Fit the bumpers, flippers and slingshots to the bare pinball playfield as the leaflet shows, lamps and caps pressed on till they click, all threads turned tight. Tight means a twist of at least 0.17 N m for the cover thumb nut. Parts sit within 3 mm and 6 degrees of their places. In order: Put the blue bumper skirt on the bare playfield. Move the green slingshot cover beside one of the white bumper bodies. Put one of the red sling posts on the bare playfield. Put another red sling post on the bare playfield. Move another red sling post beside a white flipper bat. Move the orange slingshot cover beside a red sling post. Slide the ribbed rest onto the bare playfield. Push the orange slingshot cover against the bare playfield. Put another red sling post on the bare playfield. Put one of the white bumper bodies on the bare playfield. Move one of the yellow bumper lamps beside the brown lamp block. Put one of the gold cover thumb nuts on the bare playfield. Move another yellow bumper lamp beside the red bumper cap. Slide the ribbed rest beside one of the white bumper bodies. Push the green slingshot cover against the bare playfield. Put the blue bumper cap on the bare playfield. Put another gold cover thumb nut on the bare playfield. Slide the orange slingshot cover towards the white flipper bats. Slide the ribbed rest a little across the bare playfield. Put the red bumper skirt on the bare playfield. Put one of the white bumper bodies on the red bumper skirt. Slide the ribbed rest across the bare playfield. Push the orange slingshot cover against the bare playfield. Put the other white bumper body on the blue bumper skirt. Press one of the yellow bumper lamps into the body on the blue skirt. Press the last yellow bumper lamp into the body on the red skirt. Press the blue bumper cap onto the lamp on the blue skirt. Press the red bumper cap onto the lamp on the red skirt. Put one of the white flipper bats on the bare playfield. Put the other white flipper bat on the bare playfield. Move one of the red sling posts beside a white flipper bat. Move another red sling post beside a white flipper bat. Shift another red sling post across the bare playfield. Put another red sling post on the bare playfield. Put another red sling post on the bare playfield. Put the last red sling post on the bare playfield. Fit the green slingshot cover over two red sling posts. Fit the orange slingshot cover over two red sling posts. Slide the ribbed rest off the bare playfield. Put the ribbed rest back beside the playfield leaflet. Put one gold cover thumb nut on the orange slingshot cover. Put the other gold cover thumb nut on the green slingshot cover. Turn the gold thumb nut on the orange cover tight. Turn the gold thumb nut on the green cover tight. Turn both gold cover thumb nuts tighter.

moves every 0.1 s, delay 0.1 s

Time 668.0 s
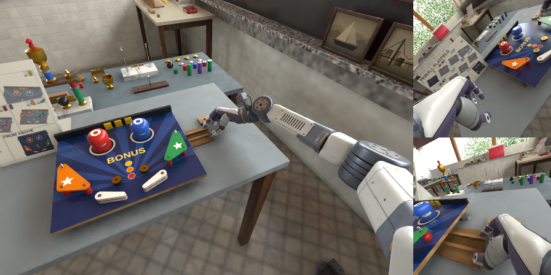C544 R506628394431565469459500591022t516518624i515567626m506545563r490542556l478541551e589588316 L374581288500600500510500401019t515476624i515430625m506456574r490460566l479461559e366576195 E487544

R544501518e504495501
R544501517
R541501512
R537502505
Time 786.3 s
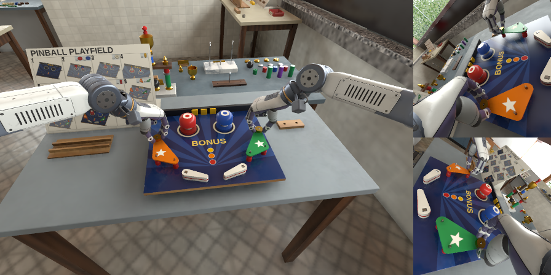C544 R544610375500600500414500551015t509530623i524560624m507562626r490543556l478542551e615553300 L462610367500600500425500434016t516469624i524437625m507438625r490457556l478458551e387549293 E493544

R500500499500501500500t512527490
hold
hold
R500500499500505500500 L502500499500505500500
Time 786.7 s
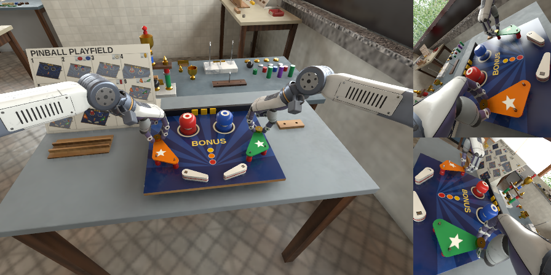C544 R544610375500600500414500552015t510530623i524561624m506562626r490543556l478542551e615553300 L462610367500600500424500435016t516469624i524437625m507438625r490457556l478458551e387549293 E493544

R500500499500510500500t513527489 L502500499500510500500
R500500500500513500500 L501500499500513500500e503506503
R500500500500512500500 L501500498500513500500
R500500499500508500500 L502500499500509500500
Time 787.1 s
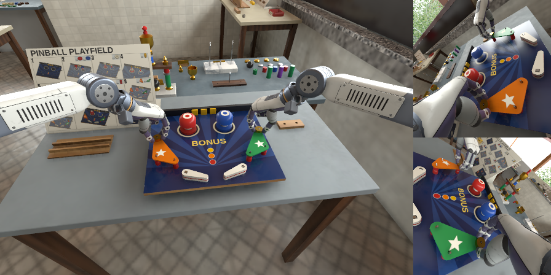C544 R544610375500600500421500562015t511531623i524561625m506562626r490543556l478542551e616552299 L462610367500600500417500445016t516469624i524437625m507438625r490457556l478458551e388551294 E493544

R499500499
hold
Rt513527489i498489496
hold
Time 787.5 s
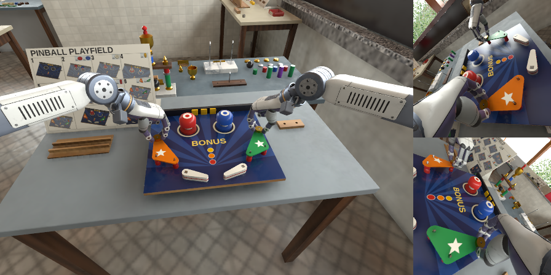C544 R544610375500600500424500565015t511531623i524561625m506562626r490543556l478542551e617552299 L462610367500600500414500449016t516469624i524438625m507438625r490457556l478458551e388552294 E493544

R499500499499503500500 L501500498500503500500
R499500499499508500500 L501500498500507500500
R499500499500512500500 L501500499499511500500
R499500499500513500500 L501500499499513500500
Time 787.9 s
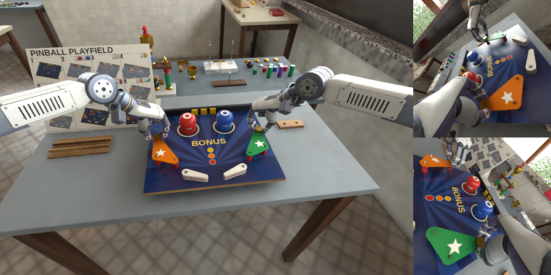C544 R544610375500600500430500571016t513530623i524561625m506562626r490543556l478542551e617551299 L462610367500600500410500456016t516469624i524437625m507438625r490457556l478458551e389553295 E493544

R499500500500511500500 L501500499500511500500
hold
Rt514527489i497489496
hold
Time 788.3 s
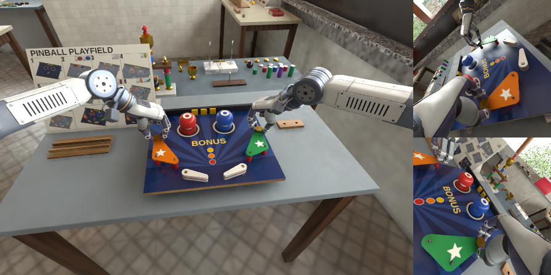C544 R544610375500600500437500577015t512530623i524561625m506561626r490543556l478542551e617550299 L462610367500600500407500464016t516469624i524437625m507438625r490457556l478458551e390555296 E493544

Lt499471488
R499500499500502500500 L501500498499501500500
R499500499500506500500 L501500498499505500500
R500500500500510500500e499495501 L501500499500510500500
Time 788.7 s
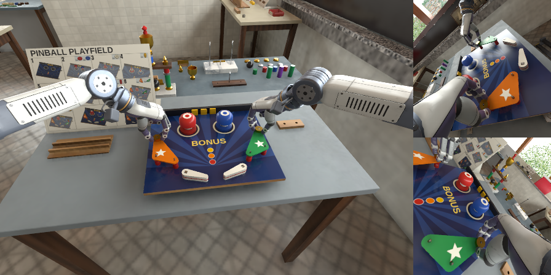C544 R544610375500600500438500579015t511530623i524561625m506561626r490543556l478542551e617550298 L462610367501600500406500466016t516469624i524437625m507438625r490457556l478458551e390555296 E493544

R500500500500513500500t516528489 L501500498500513501500
R499500500500513500500 L501500498500513501500
R499500499500509501500 L501500498499509500500
hold
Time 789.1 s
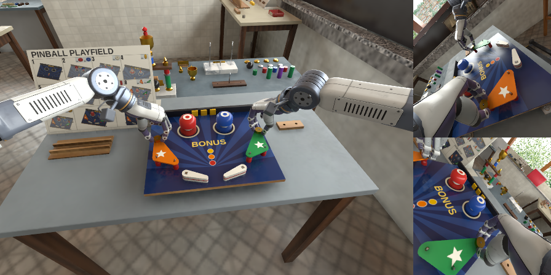C544 R545611376501600500450500586015t512530624i524562625m506559625r490543556l478542551e617550299 L462611367500600500402500480016t516469624i524438625m507438625r490457556l478458551e393557297 E493544

Rt517528488i497487495m500488494
hold
R497500498
R497500498500504500500 L501500498500503501500
R496500497500508500500 L501500498500508501500t498471488
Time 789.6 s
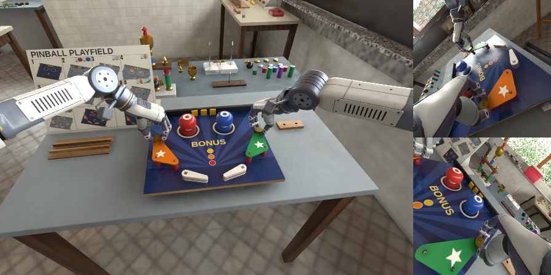C544 R545611376500600500451500587015t512530624i523563625m507559625r490543556l478542551e617550299 L462611367501600499402500481016t516469624i524437625m507438625r490457556l478458551e393558298 E493544

R496500497500512500500 L501500498500512500500
R495500497499513501500 L501500498500513500500
R494500497499511501500 L501500498500511500500
R493499496500506501500t518530487i499483494m498488495
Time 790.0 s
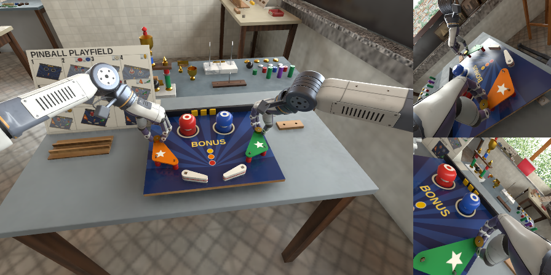C544 R545611376501600500464500593013t511531623i522563625m507557624r490543556l478542551e616550299 L462611367500600500400500495016t516469624i524437625m507438625r490457556l478458551e396559300 E493544

hold
Ri498482494m499490496
R493499497t518530487i497480493m501493497
Rt512523492i497484495m500496499 L501500498500502500500
